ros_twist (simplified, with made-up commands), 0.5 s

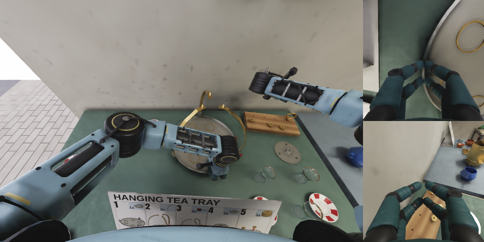R 604 -476 230, 31 -84 -45, -94 -34 0, 5, tips 19 -11 131, 19 11 131, -19 6 131, -19 -7 131. L 319 -147 23, 0 0 -100, 98 20 0, 0, tips 19 7 130, 19 -6 131, -19 -6 130, -19 8 130. Base. Head 0 52. Camera 130 -3 634, 61 0 -79, 0 -100 0

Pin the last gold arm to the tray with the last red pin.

right_twist: {linear: {x: 0.000, y: 0.000, z: 0.000}, angular: {x: 0.00, y: 0.00, z: 0.00}}
right_gripper: {position: 0.005}
right_thumb: {thumb_x: 0.000, thumb_y: 0.000, thumb_z: 0.000}
right_index: {index_x: 0.000, index_y: 0.000, index_z: 0.000}
right_middle: {middle_x: 0.000, middle_y: 0.000, middle_z: 0.000}
right_ring: {ring_x: 0.000, ring_y: 0.000, ring_z: 0.000}
left_twist: {linear: {x: -0.010, y: 0.089, z: 0.006}, angular: {x: 0.01, y: -0.01, z: -0.29}}
left_gripper: {position: 0.000}
left_thumb: {thumb_x: 0.000, thumb_y: 0.000, thumb_z: 0.000}
left_index: {index_x: 0.000, index_y: 0.000, index_z: 0.000}
left_middle: {middle_x: 0.000, middle_y: 0.000, middle_z: 0.000}
left_ring: {ring_x: 0.000, ring_y: 0.000, ring_z: 0.000}
cmd_vel: {linear: {x: 0.000, y: 0.000}, angular: {z: 0.000}}
head: {pan: 0.00, tilt: 0.00}
